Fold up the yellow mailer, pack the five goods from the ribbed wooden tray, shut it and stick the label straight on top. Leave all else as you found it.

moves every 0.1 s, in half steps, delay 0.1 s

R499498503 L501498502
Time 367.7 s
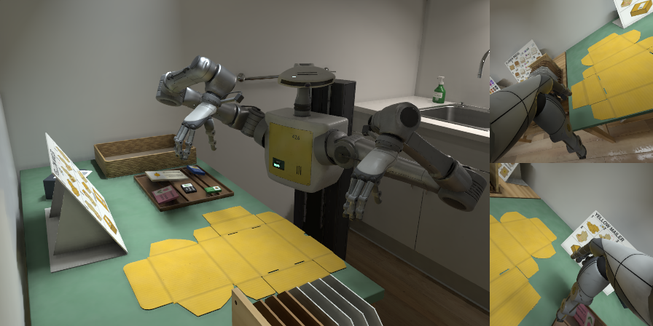C519 R462595545500600500428500431104t509490633i525612635m507613635r489613631e428561631 L571609477500600500572500570104t509510633i525388635m507387635r489387631e653614517

R501496502 L501494502
R501490504e501494497 L500488504e500490500
R501482504e499484498 L500480504e500482500
R500472504e499474498 L500472504e500474500
R500464504e499466498 L501464502e500466500
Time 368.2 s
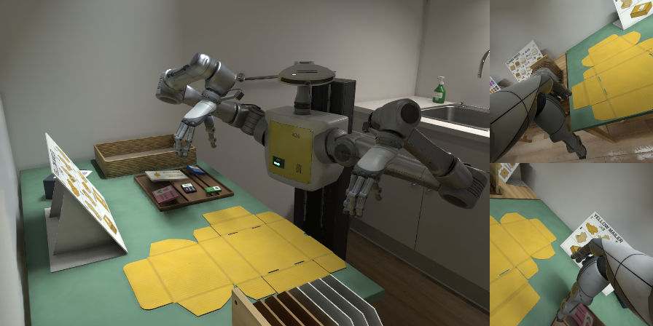C519 R462592545500600500428500431104t509490633i525612635m507613635r489613631e428559631 L571606477500600500572500570104t509510633i525388635m507387635r489387631e653612517

R501458502e501462497 L501456502e500458500
R501450502e503458497 L501448502e499452498
R500450504e503458497 L500448504e499452498
R500452504e501460497 L500452504e499454498
R501456502e501460497 L500456504e500458500
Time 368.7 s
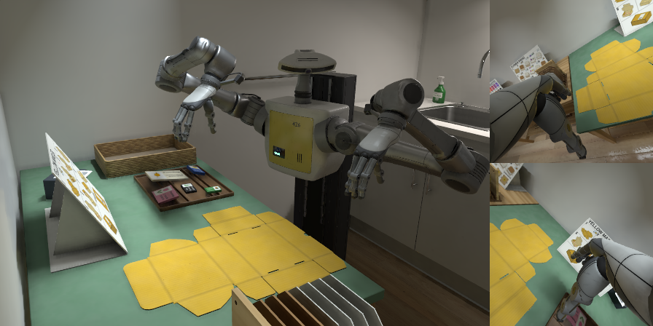C519 R462580546500600500428500431104t509490633i525612635m507613635r489613631e428548631 L571593477500600500572500570104t509510633i525388635m507387635r489387631e653600517

R501458502e501460497 L501458502e500460500
R501460504e499462498 L501460502e500462500
R500460504e499464498 L500460504e500460500
R499460503e499464498 L500460504e500460500
R499458503e501462497 L501456502e499458498
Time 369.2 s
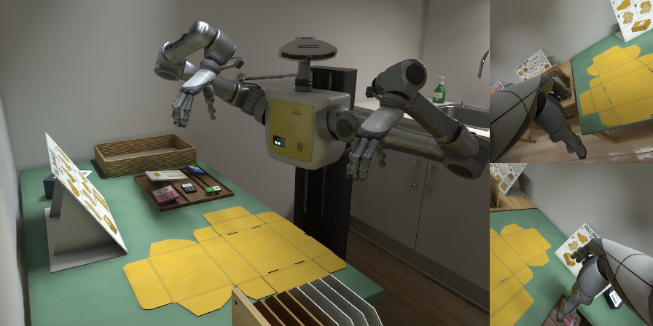C519 R462568545500600500428500431104t509490633i525612635m507613635r489613631e428536631 L571582477500600500572500570104t509510633i525388635m507387635r489387631e653589517

R501462504e501464497 L501460502e500462500
R501464504e499466496 L500464504e500464500
R500458504e499462496 L500460504e500460500
R500454504e501458497 L501454504e500456500
R500458504e501462497 L501456504e500458500
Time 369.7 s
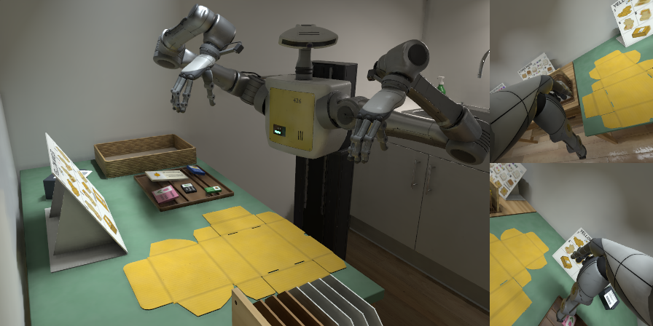C519 R462557545500600500428500431104t509490633i525612635m507613635r489613631e428526631 L571572477500600500572500570104t509510633i525388635m507387635r489387631e653579517

R501462502e500464496 L499460503e499460498
R501460502e500462496 L499458503e499458498
R500458504e501460497 L501456504e500458500
R500456504e501462497 L501456504e500458500
R501458504e501462497 L500458504e499458498
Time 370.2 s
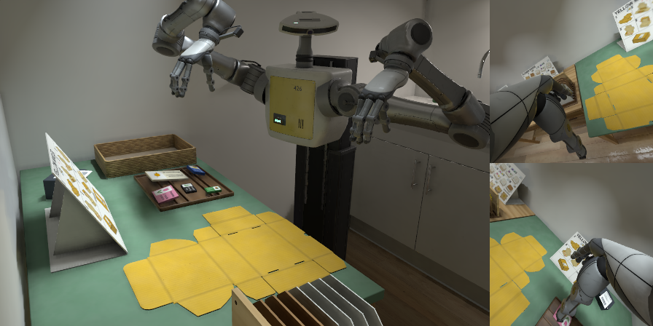C519 R462546545500600500428500431104t509490633i525612635m507613635r489613631e428514631 L571560477500600500572500570104t509510633i525388635m507387635r489387631e653567517

R501460504e501462497 L500458504e499460498
R500462504e499464496 L499460503e500462500
R499458503e499462496 L499458503e500460500
R499456503e501458497 L501456504e500456500
R501458504e501460497 L501456504e500458500
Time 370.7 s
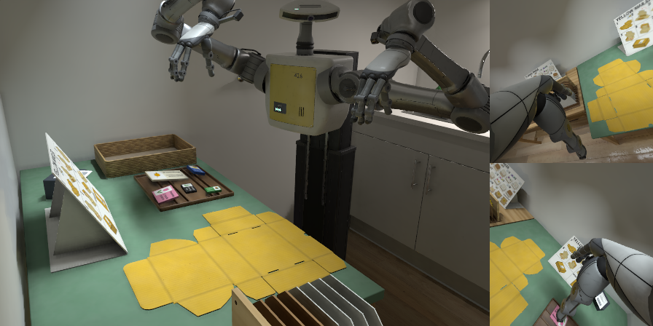C519 R462535545500600500428500431104t509490633i525612635m507613635r489613631e428503631 L570549477500600500572500570104t509510633i525388635m507387635r489387631e653556517

R501460504e500464496 L501460504e500460500
R500466504e499466496 L500464504e500464500
R500474504e497472497 L500474504e501472502
R500482504e499484496 L499482503
Re501494497
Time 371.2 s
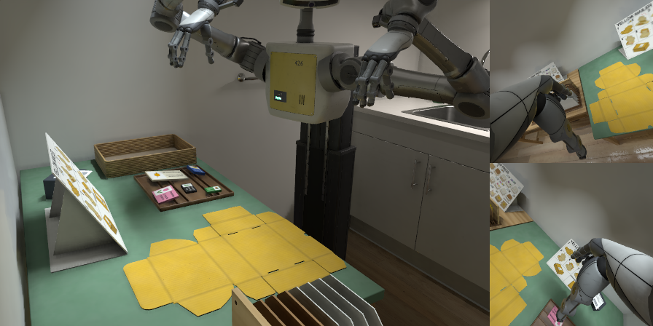C519 R462527546500600500428500430104t509490633i525612635m507613635r489613631e428493631 L571541477500600500572500570104t509510633i525388635m507387635r489387631e653546517

hold
L501496504
hold
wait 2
B499503499
B497510497
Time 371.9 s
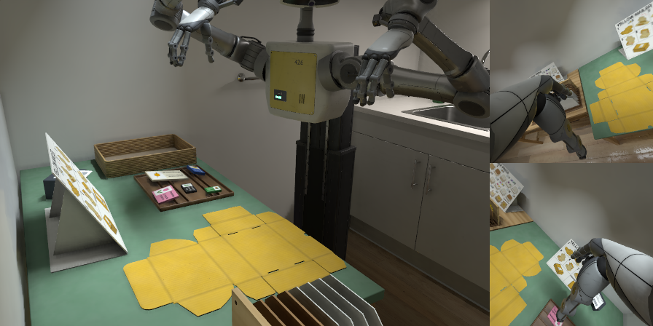C519 R462526546500600500428500431104t509490633i525612635m507613635r489613631e428492631 L571540477500600500572500570104t509510633i525388635m507387635r489387631e653546517

B495517494
B492524492
B490531490
B488537488
B487543486
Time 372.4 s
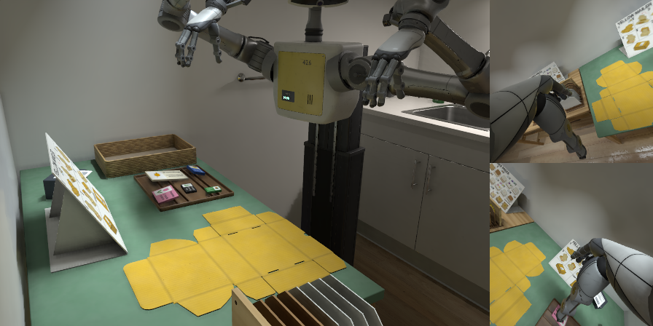C519 R469526543500600500426500432104t509490633i525612635m507613635r489613631e437492629 L576540471500600500574500568104t509510633i525388635m507387635r489387631e660546510

B485548485
B484552483
R503498501 B483556482
B482559481
B482561480
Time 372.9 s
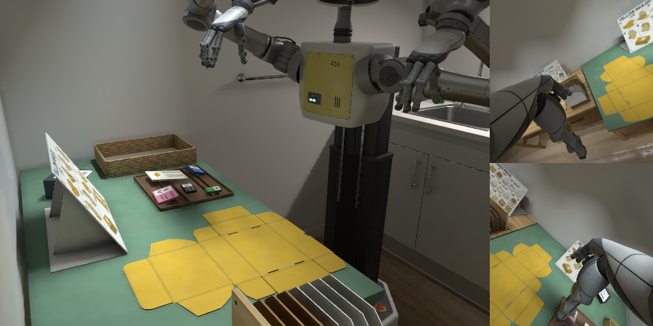C519 R488526534500600500422500437104t509490633i525612635m507613635r489613631e461492622 L590540456500600500578500563104t509510633i525388635m507387635r489387631e676546490

B481562480
B481562480
B481561480
B482560480
B483557481
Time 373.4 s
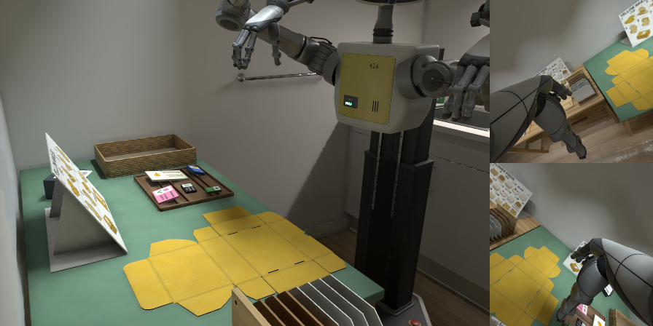C519 R510526522500600500418500443104t509490633i525612635m507613635r489613631e490492612 L606540437500600500582500557104t509510633i525388635m507387635r489387631e694546464

B484554483
B485550484
B486544486
B487539488
B490533489
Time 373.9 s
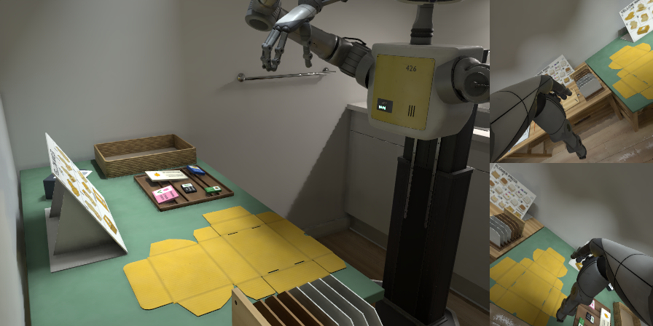C519 R529526510500600500414500449104t509490633i525612635m507613635r489613631e514492602 L619540419500600500586500552104t509510633i525388635m507387635r489387631e708545441

B492526491
B494519494
B496512496
hold
hold
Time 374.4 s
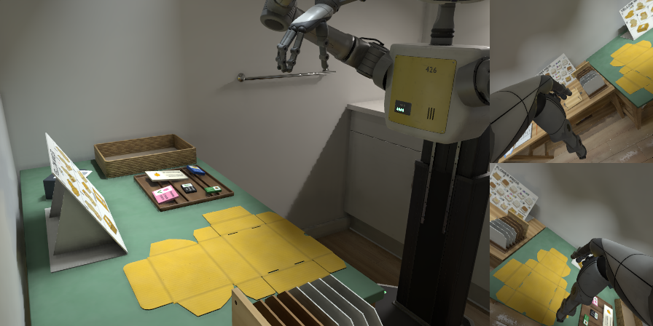C519 R536526505500600500413500451104t509490633i525612635m507613635r489613631e525492597 L624540411500600500587500549104t509510633i525388635m507387635r489387631e714545430

hold
hold
hold
hold
hold
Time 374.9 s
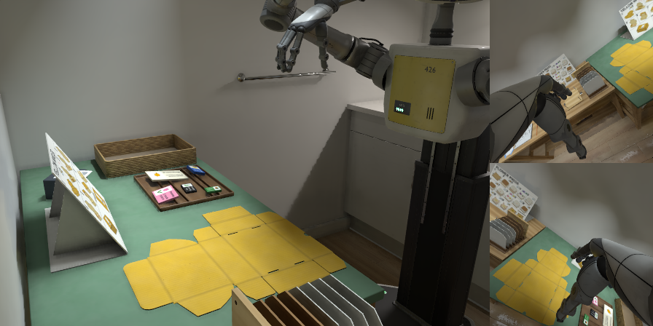C519 R536526505500600500413500451104t509490633i525612635m507613635r489613631e525492597 L624540411500600500587500549104t509510633i525388635m507387635r489387631e714546430

hold
hold
Lt500497501i500497499m500499500
Lt503477505i501486494m500491499r500497499
Lt510438501i503471483m499476495r498485495
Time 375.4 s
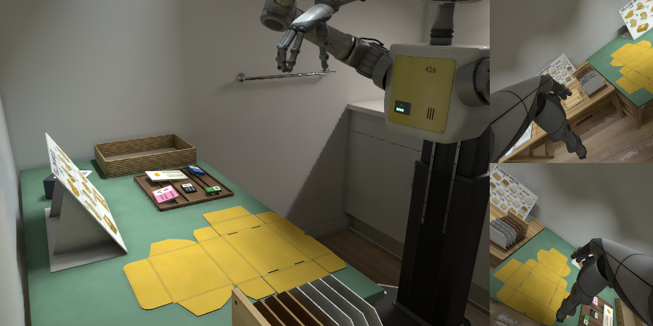C519 R536526505500600500413500451104t509490633i525612635m507613635r489613631e525492597 L624540411500600500587500549104t509509633i525387635m507387635r489387631e714546430

Lt516409482i503466476m499461485r495472488
L501498504t516418468i503471475m498465482r494467480
Lt512447466i501486485m499476483r495480485
Lt506477481m499488489r497489491
Lt502492492m500494494r499493493
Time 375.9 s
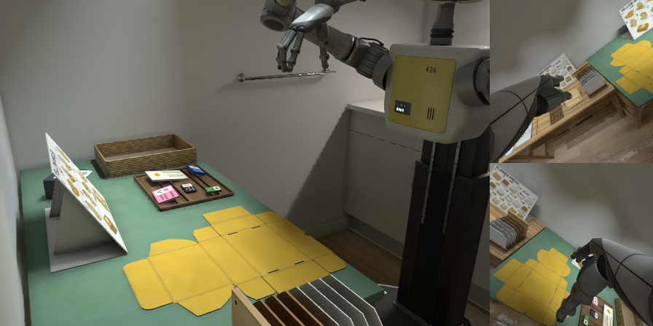C519 R536526505500600500413500451104t509490633i525612635m507613635r489613631e525492597 L624540411500600500587500549045t528404610i529346607m505340616r482351612e714546430

Lt501497497i500499499
Li500499499r500500499
L496502501i501499498r500501500
L488512498504502500500i501498498r499496495e492504497
L481522495507502501500i501497496r499495494e487516494
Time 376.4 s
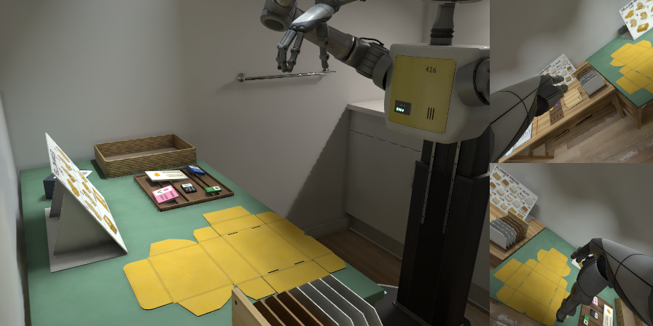C519 R536526505500600500413500451104t509490633i525612635m507613635r489613631e525492597 L623541411500600500587500549038t530395601i528348609m505334610r482348611e714546430

L471534492509502501500e482522492
L460544492512504502500e475526491
L451552492512504502500r500497496e463532489
L441564494513506501500i500497496r500501500e456536488
L431574500515508500500r500497496e452536487
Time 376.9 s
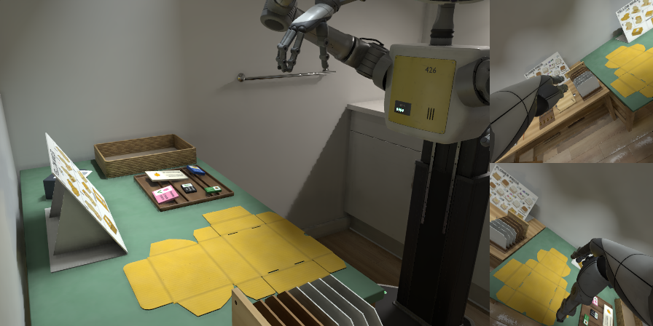C519 R536526505500600500413500451104t509490633i525612635m507613635r489613631e525492597 L614551408500599510589495546038t531395601i529348608m505334610r481346609e707551427

L421582506515510500500e445536488
L412586512513510499500e435538488
L406592523512512497500e426538489
L401596533509514496500e421536491
R501498504 L398598541507516495500e420530494
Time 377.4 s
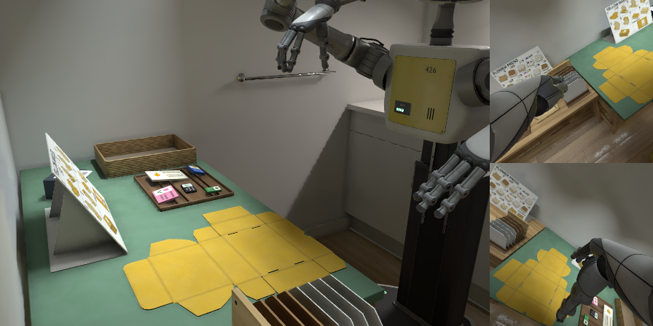C519 R536526505500600500413500451104t509490633i525612635m507613635r489613631e525492597 L592575410505597524592486536038t531395601i529348608m505334610r481347610e691560424

L399596549504516494500e414524496
L402594557500518494500e413518498
L408590561496520495500e412510501
L417584562493520494500e413502503
L429578559491518493500e416498506
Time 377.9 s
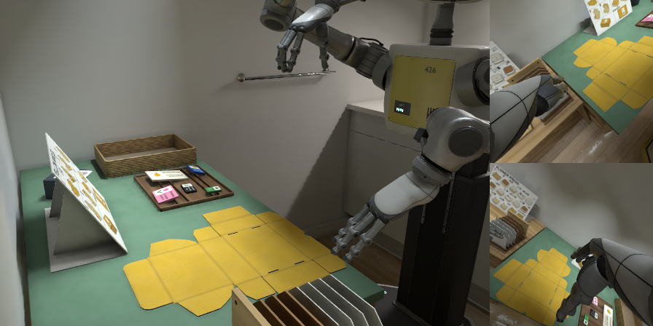C519 R536526505500600500413500451104t509490633i525612635m507613635r489613631e525492597 L565602423517595526596477519038t531395601i529348608m505334610r481347609e667565422

L437572553488518492500e419496509
L446564548486518493500e422490510
L456554541487518494500e433488510
L466544533485516495500e440488511
L473536524486514497500e451490511
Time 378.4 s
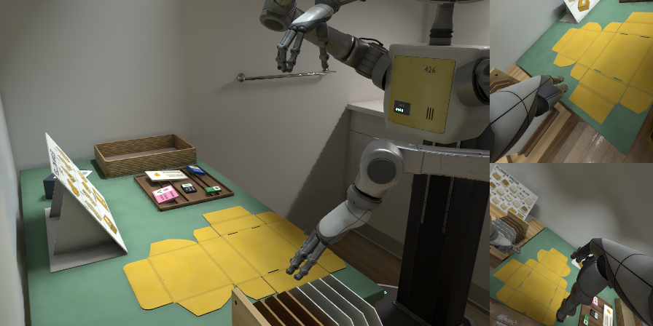C519 R536526505500600500413500451104t509490633i525612635m507613635r489613631e525492597 L549621435530595513595469504038t531395601i529348608m505334610r481347609e646562424

L477528518488512498500e459488510
L486522512490508497500e463488509
L490514508493506499500e475496508
L496506506496504500500e487500505
Le493500503
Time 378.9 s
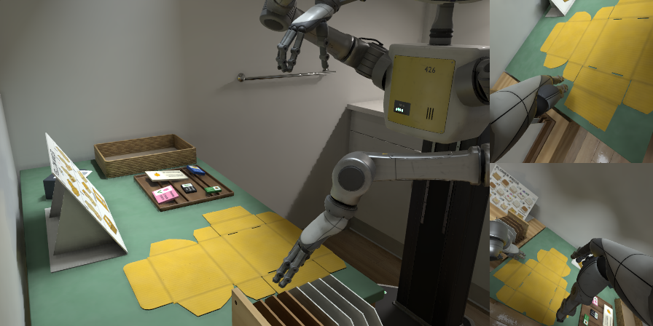C519 R536526505500600500413500451104t509490633i525612635m507613635r489613631e525492596 L543629438534594500594466498038t531395601i529348608m505334610r481347609e636559426

hold
hold
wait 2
L500494504
L502494506
hold
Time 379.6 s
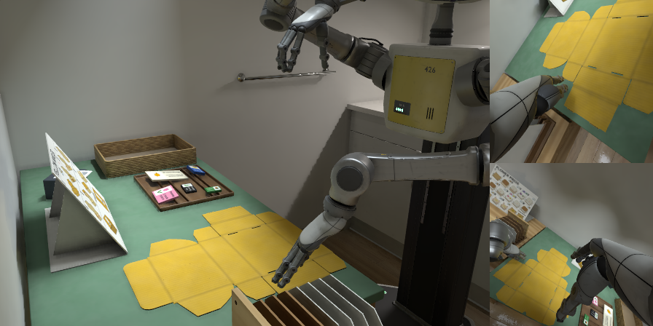C519 R536526505500600500413500451104t509490633i525612635m507613635r489613631e525492597 L543629438534594499594466498038t531395601i529348608m505334610r481347609e636559426

hold
hold
Rt500503501i500503499m500501500
Rt503523505i501514494m500509499r500504499
Rt510562501i503529483m499524495r498515495
Rt516591482i503534476m499539485r495527487
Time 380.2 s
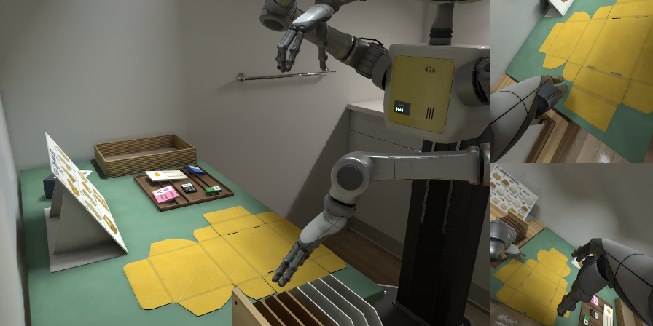C519 R536526505500600500413500451100t511505637i526622631m507619635r488616631e525492597 L543629439534594499594466498038t531395601i529348608m505334610r481347609e636558426

Rt516582468i503529475m498535482r494533479
Rt512553466i502515485m499524483r495522485
Rt506523481m499512489r497512490
Rt502508492i500501498m500506494r499506494
Rt501503497
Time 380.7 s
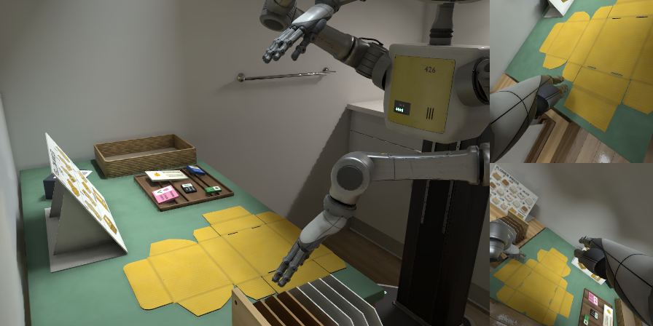C519 R536526505500600500413500451041t530603604i529654606m505664612r481653609e525492597 L543629439534594499594466498038t531395601i529348608m505334610r481347609e636558426

hold
R505504502498500494500
R513512499495502487500e494512500
R520520496492504480500e493516503
R530526494490506470500e489524504
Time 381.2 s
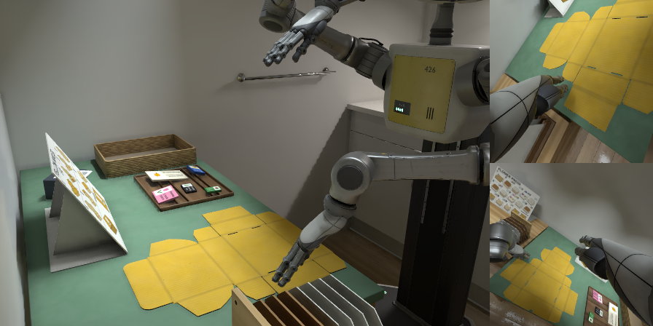C519 R538528504507600498412505452039t531605601i529655604m505666610r481656606e524493597 L543629439534594499594466498038t531395601i529348608m505334610r481347609e636558426

R540528492488508460500e486530508
R548528489486512450500e483534511
R556526488484518440500e481542512
R559518487482524429500e479548517
R558508483484532418500e479552522
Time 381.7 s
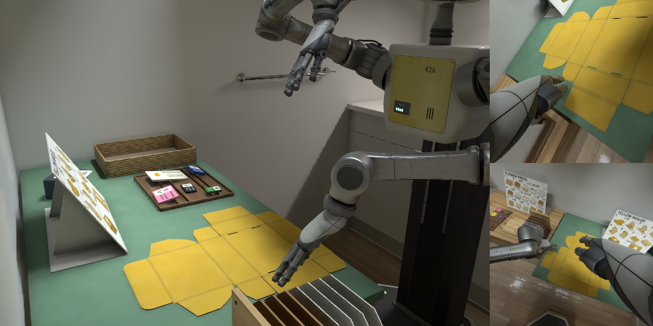C519 R553535500549586483417539460039t530605601i529655604m505666610r481656605e521500599 L543629439534594499594466498038t531395601i529348608m505334610r481347609e636558426

R553494481487540408500e479558523
R540478477490548401500e480564525
R519466473497554391500e481568527
R490458470502560383500e482572531
R453456465510568375500e485574536
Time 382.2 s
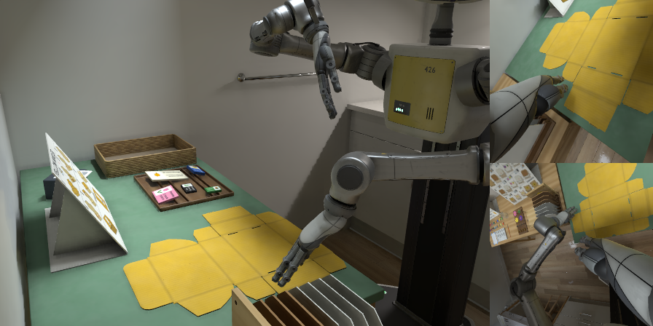C519 R565528491583517446470594483039t530605601i529655604m505666610r481656605e516514605 L543629439534594499594466498038t531395601i529348608m505334610r481347609e636558426

R417466465518572368500e488578535
R378488470524574361500e490584541
R344518477528576357500e493584542
R321560490535576352500e498580542
R311608507538576349500e503578544
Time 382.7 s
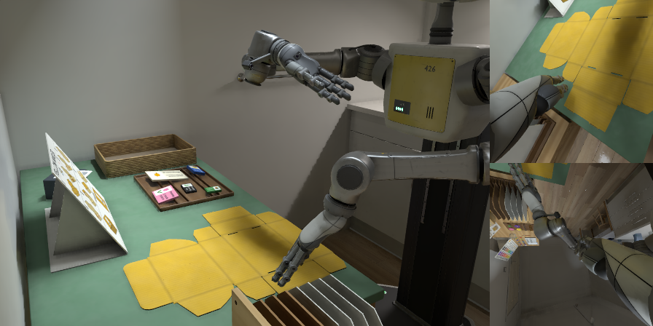C519 R531524480507470405578561487039t530605601i529655604m505666610r481656605e513533616 L543629439534594499594466498038t531395601i529348608m505334610r481347609e636558426

R314650530539578351500e507580545
R330692556541578350500e511574548
R358726581541578352500
R392744602542580358500
R428740620542584369500
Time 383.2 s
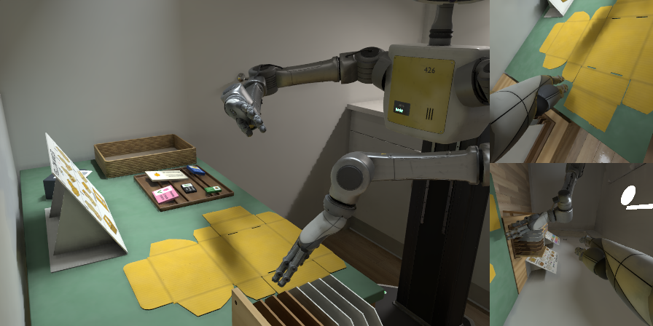C519 R483577493451552430557459429039t530605601i529655604m505666610r481656605e515551629 L543629439534594499594466498038t531395601i529348608m505334610r481347609e636559426

R459706622545578393500e515542533
R477644613545564426500e509524518
R485588597546550453500e506510509
R490552586545540467500e500498500
R498538581541532473500e497494499
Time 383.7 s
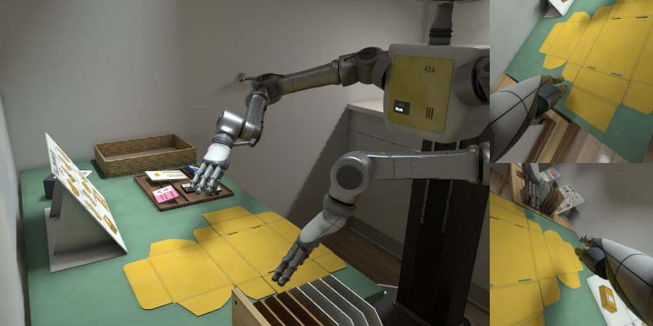C519 R474621525485598485474481405039t530605601i529655604m505666610r481656605e519561637 L543629439534594499594466498038t531395601i529348608m505334610r481347609e636558426

R507528577537526474500e497494499
R514520572536522477500e499496496
R517514564532518478500e497496493
R519508553527514481500e497496493
R518504545522512485500e498498494
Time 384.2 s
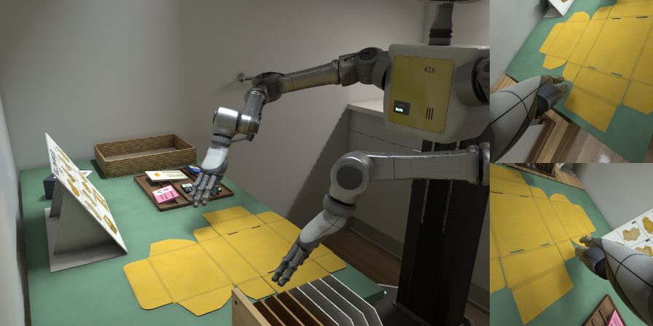C519 R477629545508598518454519413039t530605601i529655604m505666610r481656605e519559639 L543629439534594499594466498038t531395601i529348608m505334610r481347609e636559426

R516500534517508489500e500502494
R513500527513506490500e499502492
R509498518509504494500e496498491
Re500504494
R503496501502500499500
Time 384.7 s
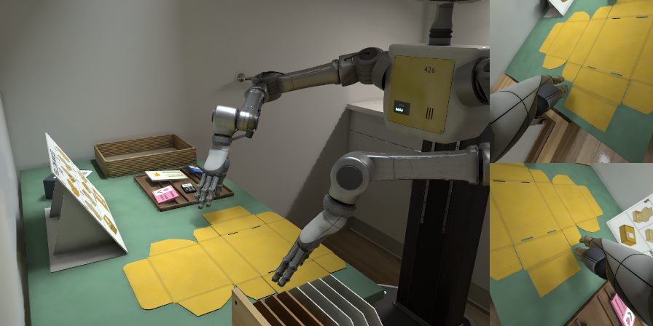C519 R480629553518594529451534420039t530605601i529655604m505666610r481656605e519559640 L543629439534594499594466498038t531395601i529348608m505334610r481347609e636559426

hold
hold
R501498502
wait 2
R503496503
hold
R503498501
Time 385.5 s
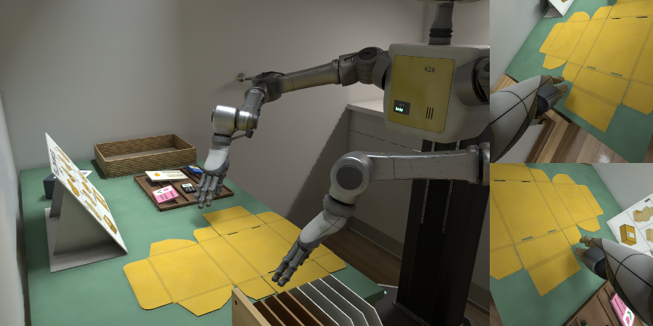C519 R480629553518594529451534420039t530605601i529655604m505666610r481656605e519559640 L543629439534594499594466498038t531395601i529348608m505334610r481347609e636558426

hold
hold
R503524501500498500500 L503526503
R503550503 L507550506
R503556503 L507556506498498501500
R503546503 L506548504
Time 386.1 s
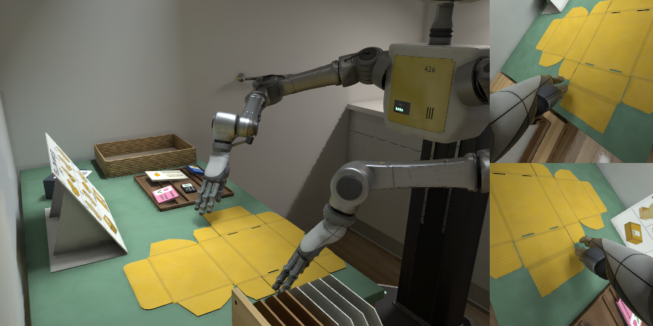C519 R481636554518594529452535420039t530605601i529655604m505666610r481656605e519562639 L543636440534594499594466498038t531395601i529348608m505334610r481347609e636562427

R503536501 L505536502
R504528500 L505526502
R503514503 L503514503
Rm500501499
hold
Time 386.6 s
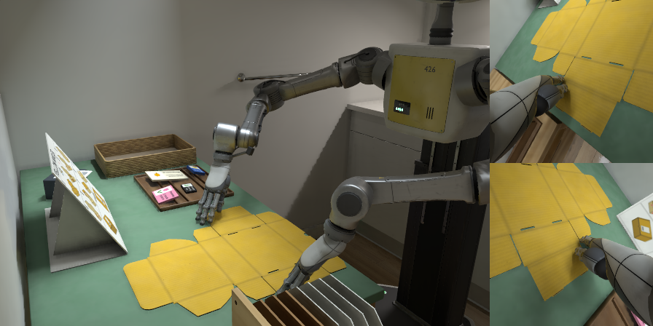C519 R481644554517594529451534419040t530605601i529655604m505667609r481656605e521567638 L544644440534594499594466499038t531395601i529348608m504334610r481347609e636567428

Rm500500499
R502502499m500499501 L502502499
R502506499m500499500 L502506499
R503510501m500497503 L503510501
Rm500496504
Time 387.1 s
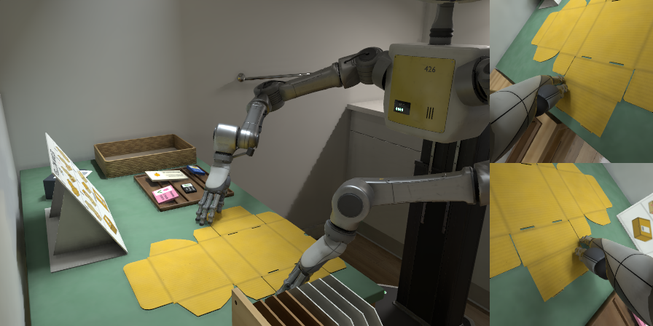C519 R481644554517594528451533419040t531605601i529655604m505668607r481656605e521568638 L544644440533594499594467499038t531395601i529348608m505333609r481347609e637567428

R501506502m500497503
L500506500
Rm500495506 Lm501502502
R503504503m500494508 L503504501
R512502508 L511502506i501497495m500503503
R522502513m500496505 L522500513i501496494
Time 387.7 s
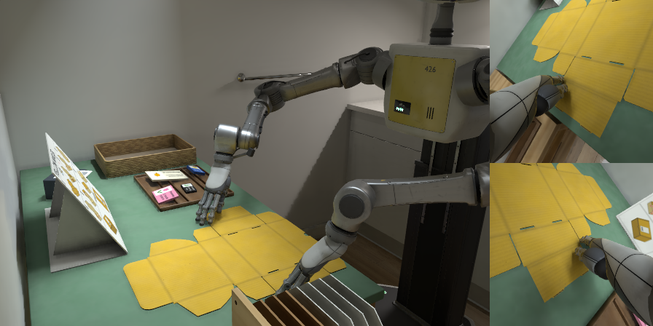C519 R481645554516595528451532419040t531605601i529655604m504667608r481656605e521568638 L544645440532595499595468499039t531395601i528348608m505333608r481347609e637568428

R532500520m501495506 L531500518
R539500523m501494507 L539498521i500497495
R545500525e505494522 L546500522i500499499m501504505
R547502526m502494507e505494524 L547500524m502504505
R547502526e508496525 L549500525m502505505e524494490
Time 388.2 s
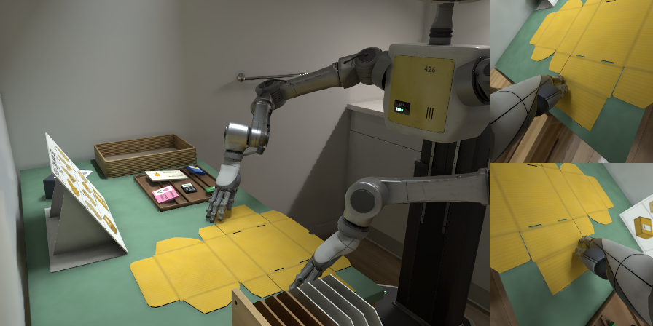C519 R490644559516595528451532419040t530605601i529655604m504667609r481656605e523567646 L553645445532595499595468499039t531395601i529346607m504333608r481347609e644568426

R548504528 L549502525i500499498m502505506
R549504530503498497500 L549502525i500499498
R550504527 L549502525i500499499m501505505
R547504526 L547502524i500500499m501505506
R542502524 L543502521i500499499m501505505
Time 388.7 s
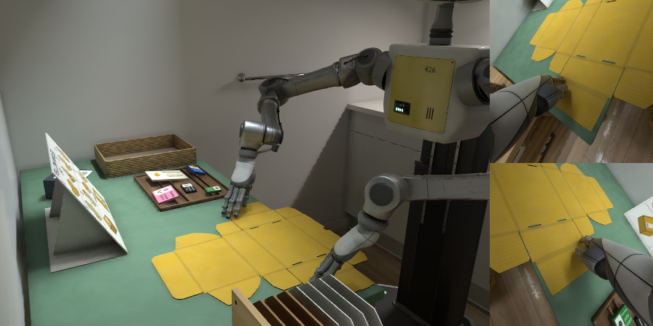C519 R502644565516595527451532419040t530605601i529655604m504666610r481656605e526567655 L565644452532595498595468499039t531395601i529346607m505334610r481347609e654567424

R536504520m502495505 L536502520i500498497
R530504516 L528502517
Rm502494505 L516502508i500498497
R507502506 L508502503i500498497m501505505
Rm502494506 Lm501505506
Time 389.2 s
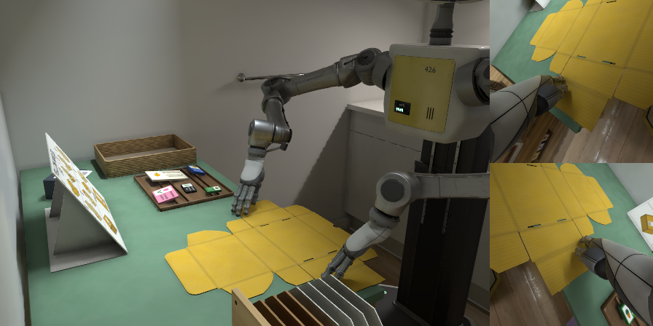C519 R508644569516595528451532419039t530605601i529655604m505665610r481656605e529567661 L572644455532595499595468499038t531395601i528347607m505335610r481347609e660567423

Rm501493507
R501502504 L503498503
R487498510496488501500 L502478506502504499500m501504505
R471492518489478504500m501494507 L503458514502508506500
R461488522487474505500m500495505 L509468544501518508500m500499499
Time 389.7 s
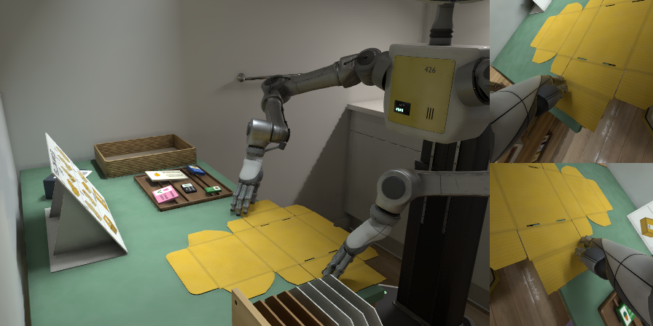C519 R506644570513596526456529415037t530605601i529655604m506661614r481656605e529566662 L572641456531595499595469497036t530395601i528348608m505338615r481347609e660566423

R459486521485472506500m499502499 L519494574504528509500m499496496
R458492513483472505500m499505495 L522508586504532509500m499496495
R454500504482474503500m499506494 L524510585504532509500
R448512495482474503500m499504496 L522510586506534509500m500498497e492522507
R447522487483474500500 L523512588506534509500m500497496e491526510
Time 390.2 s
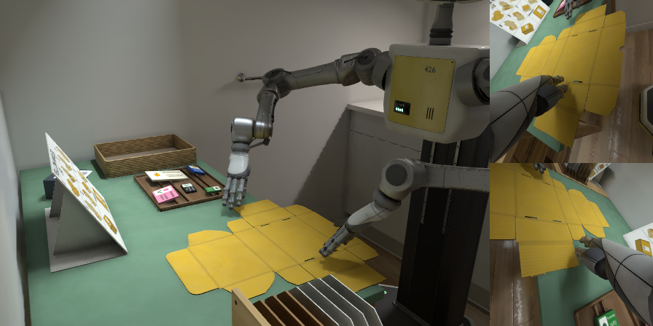C519 R493643573504599513479513403039t530605601i529655604m505664611r481656605e530560666 L576640476521598494593478471037t531395601i528348608m505337614r481347609e662569424

R446524485483474500500 L524510587504532511500m500497496e490530513
R446522483481474501500 L524512585504530511500e491534515
R448522482481474501500 L523518577504528509500r500501500e490538517
R448522482481474501500 L520524565505524507500m500497496r500497496e490538519
R448524482481474501500 L511532539504516505500
